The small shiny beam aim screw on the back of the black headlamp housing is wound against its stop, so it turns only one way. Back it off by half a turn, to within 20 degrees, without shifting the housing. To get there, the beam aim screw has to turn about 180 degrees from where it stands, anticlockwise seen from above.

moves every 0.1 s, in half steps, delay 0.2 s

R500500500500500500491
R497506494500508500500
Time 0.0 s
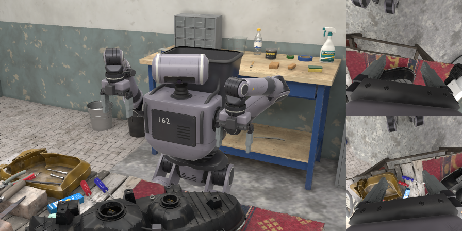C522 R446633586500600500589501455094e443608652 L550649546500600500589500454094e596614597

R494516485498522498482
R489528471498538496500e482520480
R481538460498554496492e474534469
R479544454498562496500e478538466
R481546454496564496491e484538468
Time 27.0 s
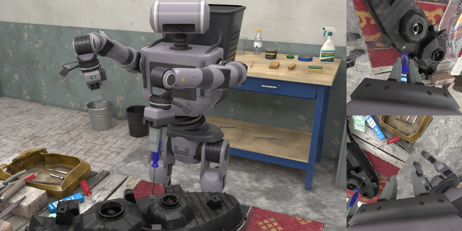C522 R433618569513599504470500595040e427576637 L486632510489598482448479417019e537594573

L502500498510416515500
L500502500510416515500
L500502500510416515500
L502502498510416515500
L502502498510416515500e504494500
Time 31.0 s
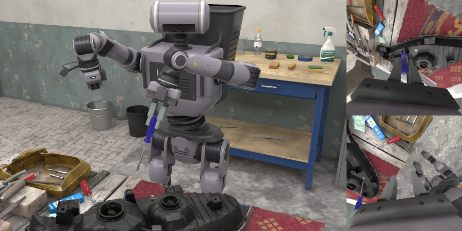C522 R433618569513599504470500595040e427576637 L482618524465590476591527467019e561592569

L472494541457574497500e524508499
L472498541457572497500e522508500
L470500540455570497500e516512498
L470502540451568497500e514512498
L470502540447566496500
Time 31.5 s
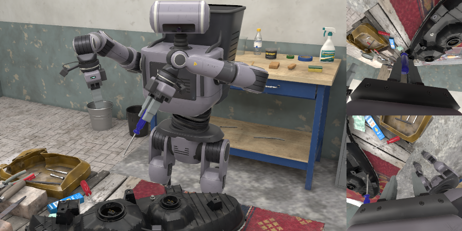C522 R433618569513599504470500595040e427576637 L474617536449582474543498410019e568595568

L468506540445566496500
L468508540443564496500
L468508538441560497500
L466510538439558495500
L466512540437556495500e502502500
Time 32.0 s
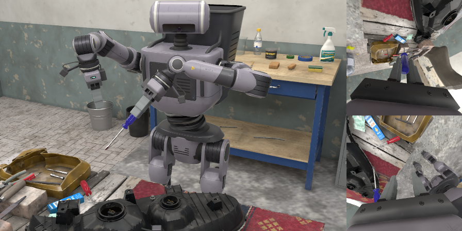C522 R433618569513599504470500595040e427576637 L464619547433568471479444420019e571600567

L466512540433556495500
L466514536431552496500
L464518536431550496500
L462518537427548496500
L462518536427544496500
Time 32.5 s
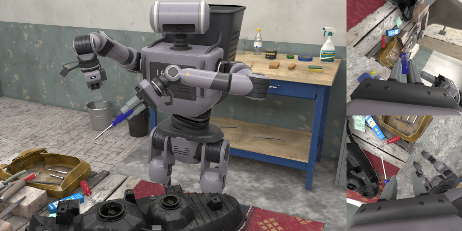C522 R433618569513599504470500595040e427576637 L455622557422555469449416480019e570601567

L462520537427540496500
L461520533427536496500
R500504500 L465520528435530497500
R502512500 L472516523445524498500
R504522502 L482512516462516498500
